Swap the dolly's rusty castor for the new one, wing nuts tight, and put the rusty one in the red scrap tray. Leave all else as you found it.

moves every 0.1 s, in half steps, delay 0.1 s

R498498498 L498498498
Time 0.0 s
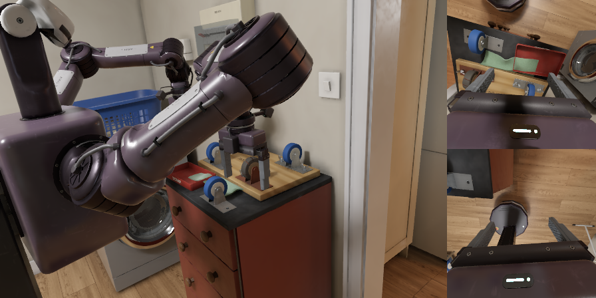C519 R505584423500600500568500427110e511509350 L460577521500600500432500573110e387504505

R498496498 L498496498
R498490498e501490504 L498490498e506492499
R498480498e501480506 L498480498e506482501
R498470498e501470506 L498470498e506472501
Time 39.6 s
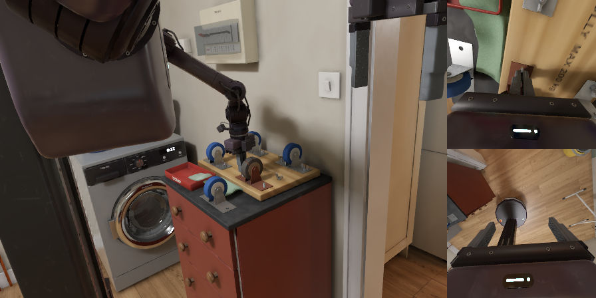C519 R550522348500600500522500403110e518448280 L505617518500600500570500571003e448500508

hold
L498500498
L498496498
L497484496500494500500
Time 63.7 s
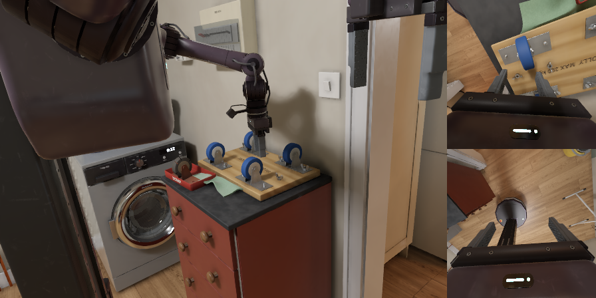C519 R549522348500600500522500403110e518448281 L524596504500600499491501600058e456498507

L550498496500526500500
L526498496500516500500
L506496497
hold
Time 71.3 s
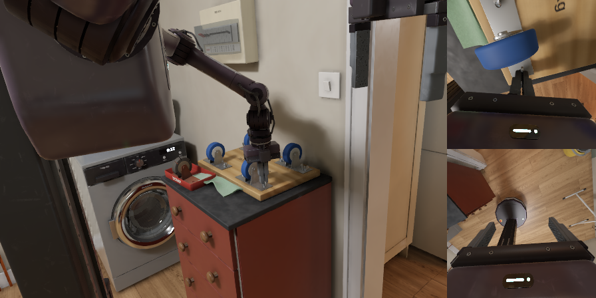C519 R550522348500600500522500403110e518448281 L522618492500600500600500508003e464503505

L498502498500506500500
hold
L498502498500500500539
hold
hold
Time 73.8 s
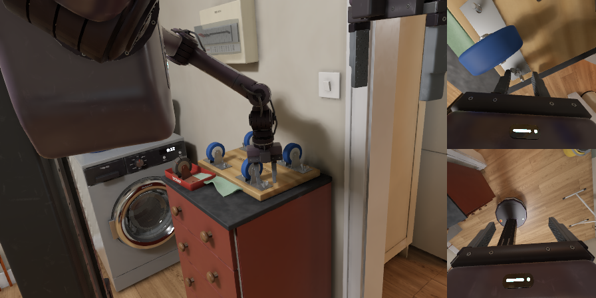C519 R549522347500600500522500403110e518448280 L524618493500600500600500497042e466503504

L543498501
L539498479
L525496453e533502488
L505496434
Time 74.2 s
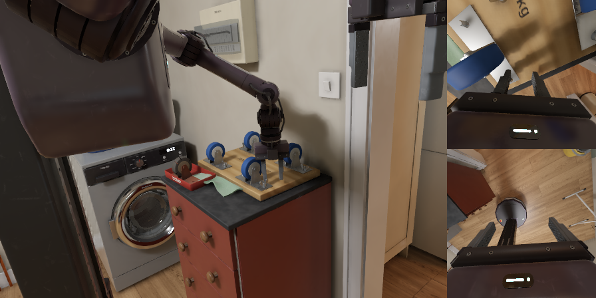C519 R550522348500600500523500403110e518448281 L531619496499600500600501497043e472505502

L482496442
L462498466
L454498494
L456498516
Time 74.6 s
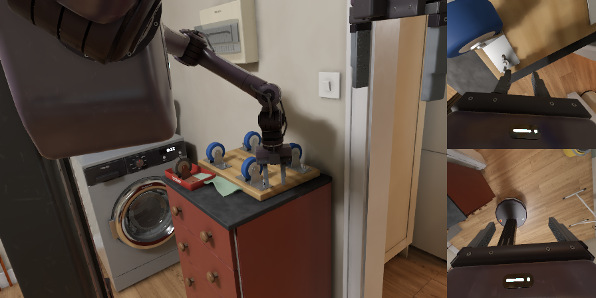C519 R550523348500600500522500403110e518448280 L529618486500600500600500497042e471504503

L471500543
L492500562
L515500554
L535498529
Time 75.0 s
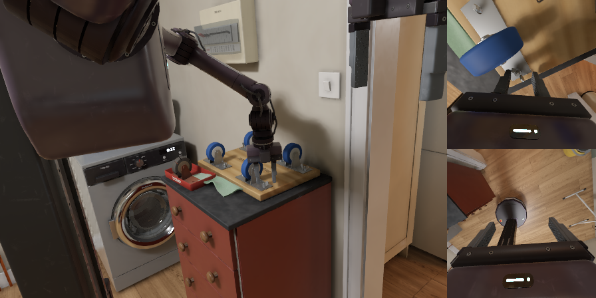C519 R549522347500600500522500403110e518448280 L524618494500600500600500497042e466503505

L543498501
L539496479
L525496453
L505496434
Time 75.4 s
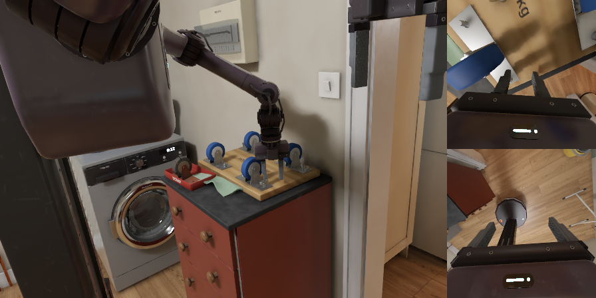C519 R550522348500600500523500403110e518448281 L531619496499600500600501497042e472504502

L480498442
L462498466
L454498494
L456498516e477488510
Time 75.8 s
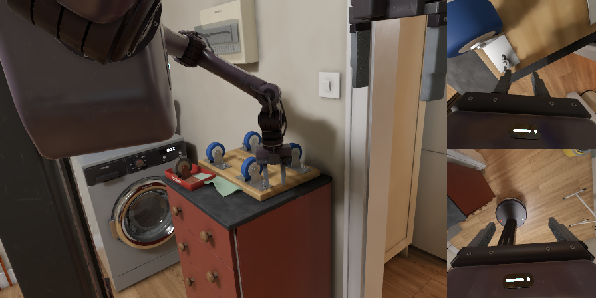C519 R550523348500600500522500403110e518448280 L529618486500600500600500497042e471505503

L471500545
L495500564
L515500554
L533498529
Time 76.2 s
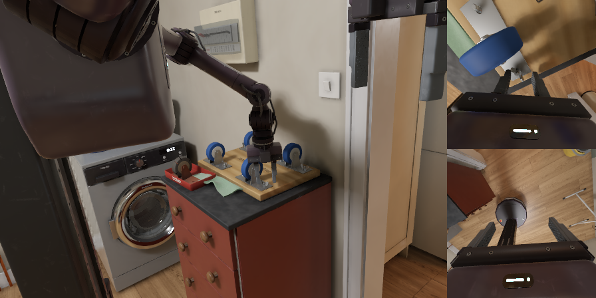C519 R549522347500600500522500403110e518448280 L524618493500600500600500497042e466503505

L543498501
L539496481
L524496451
L507494436
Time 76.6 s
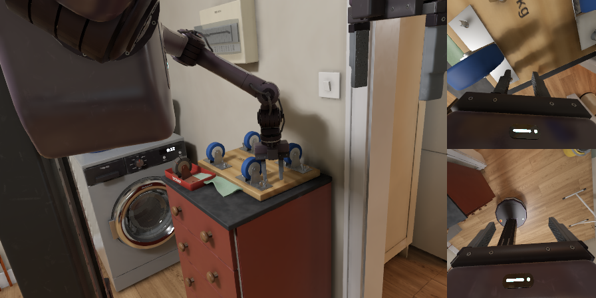C519 R550522348500600500523500403110e518448281 L531619496499600500600501497043e472504502

L498482452
L493472481
L476476504
L458488515
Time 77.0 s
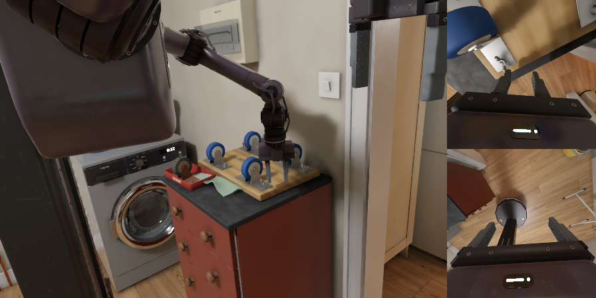C519 R550522348500600500522500403110e518448280 L532616487500600500600500497042e472504502

L449498521500504500500
L450504519500508500500
L471514509500510500500
L490524502500508500500
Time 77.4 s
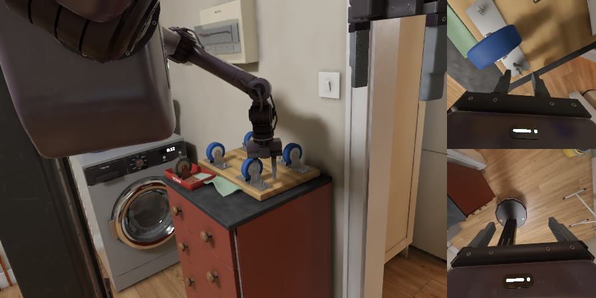C519 R549522348500600500522500403110e518448280 L522614491500600500600500494042e463501505

L498518498
L500504498500502500500
hold
hold
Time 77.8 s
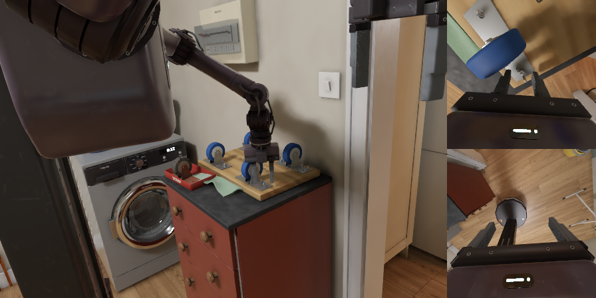C519 R550523348500600500522500403110e518448281 L522618492500600500599500490042e464503505

L498498498500500500460
L498498498500500500460
L500498498500500500460
hold
